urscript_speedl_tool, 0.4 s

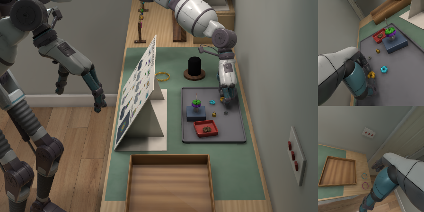R -232 730 1131, 0 100 0, 85 0 -52, 119, tips 21 -14 152, 30 130 154, 6 130 155. L 248 1134 1706, 1 100 1, -17 -1 99, 11, tips 24 -35 134, 26 -77 136, 9 -54 86. Base. Camera 1150, -1 56 83, 100 2 0

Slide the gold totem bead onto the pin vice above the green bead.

speedl(in_tool([0.000, 0.000, 0.000, 0.00, 0.00, 0.00]), a=5) # right
rq_move(0) # right
set_thumb([0.000, 0.000, 0.000]) # right
set_index([0.000, 0.000, 0.000]) # right
set_middle([0.000, 0.000, 0.000]) # right
speedl(in_tool([0.054, -0.030, -0.159, 0.00, 0.00, 0.00]), a=5) # left
rq_move(255) # left
set_thumb([0.000, -0.003, -0.002]) # left
set_index([0.000, 0.000, 0.000]) # left
set_middle([0.000, 0.000, -0.011]) # left
set_base([0.000, 0.000, 0.000])
